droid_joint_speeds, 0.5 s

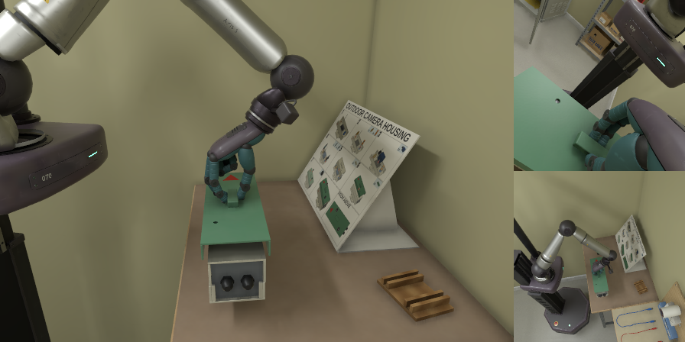R joints -41 50 -33 92 21 83 161, 423 106 176, 0 3 -100, -95 -31 -1, 15, tips 16 31 124, 24 61 125, 7 60 126, -10 42 56, -22 42 51. Torso joints 836. Base. Camera 586 -491 455, -18 92 -35, 98 19 0

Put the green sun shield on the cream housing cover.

[0.01, 0.02, 0.01, 0.01, 0.01, -0.02, -0.01, 1.00, 0.000, 0.000, 0.000, 0.000, 0.000, 0.000, -0.001, -0.001, -0.002, 0.001, 0.003, -0.001, 0.000, 0.000, 0.000, 0.000, 0.000, 0.000, 0.000]
